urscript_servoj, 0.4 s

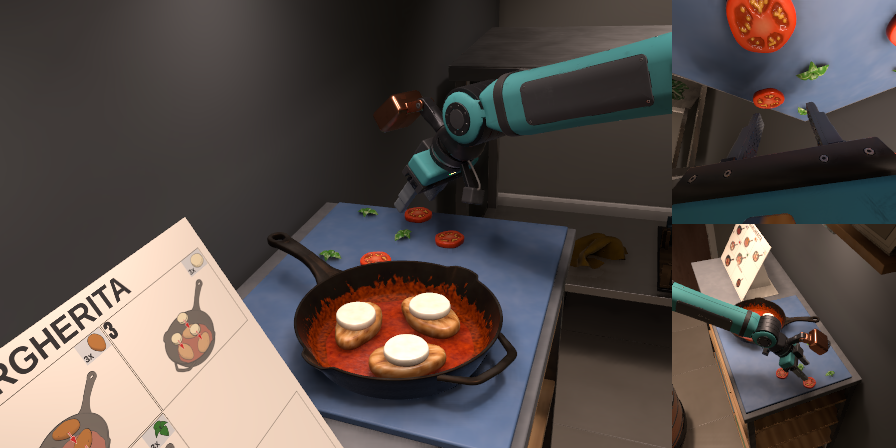R joints 10 16 94 2 33 -2, 925 -148 64, 61 -9 -79, 15 99 1, 59. Camera 294 636 518, 66 -61 -44, -71 -70 -8
servoj([0.1744, 0.2719, 1.6319, 0.0323, 0.5713, -0.0382])
rq_move(119)

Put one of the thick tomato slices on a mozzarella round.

servoj([0.1961, 0.3072, 1.6168, -0.0032, 0.5551, 0.0045])
